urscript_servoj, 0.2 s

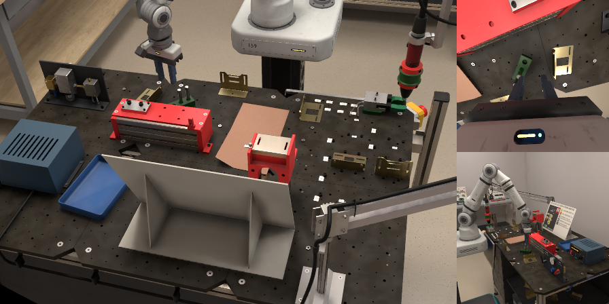R joints 34 28 120 1 32 -21, 429 -250 111, 0 1 -100, -25 -97 -1, 34. Torso joints 576. Camera 1741 379 1125, -69 -24 -68, -27 96 -6
servoj([0.5990, 0.4936, 2.0998, 0.0126, 0.5567, -0.3615])
rq_move(175)
set_torso([0.576])

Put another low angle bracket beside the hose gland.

servoj([0.6849, 0.5776, 2.0505, -0.0036, 0.5188, -0.4802])
